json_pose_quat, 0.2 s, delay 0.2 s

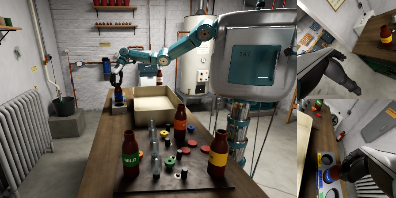R 117 -777 164, 0 0 -100, 97 -24 0, 29, tips 15 25 124, 24 68 125, 7 69 125. L 436 130 260, 0 0 -100, -100 0 0, 96, tips 15 12 123, 21 -106 124, 4 -106 125. Base. Camera 1066 -167 453, -87 -35 -34, -37 93 -1
{"right": {"position": [0.117, -0.777, 0.164], "rotation": [0.001, 0.787, 0.618, -0.002], "gripper": 0.029, "thumb": [0.015, 0.025, 0.124], "index": [0.024, 0.068, 0.125], "middle": [0.007, 0.069, 0.125]}, "left": {"position": [0.436, 0.130, 0.260], "rotation": [0.000, 0.707, -0.707, 0.000], "gripper": 0.096, "thumb": [0.015, 0.012, 0.123], "index": [0.021, -0.106, 0.124], "middle": [0.004, -0.106, 0.125]}, "base": [0.000, 0.000, 0.000]}

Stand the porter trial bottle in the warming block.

{"right": {"position": [0.118, -0.777, 0.182], "rotation": [0.000, 0.787, 0.617, -0.001], "gripper": 0.042, "thumb": [0.015, 0.017, 0.124], "index": [0.024, 0.077, 0.125], "middle": [0.007, 0.076, 0.125]}, "left": {"position": [0.436, 0.129, 0.260]}}
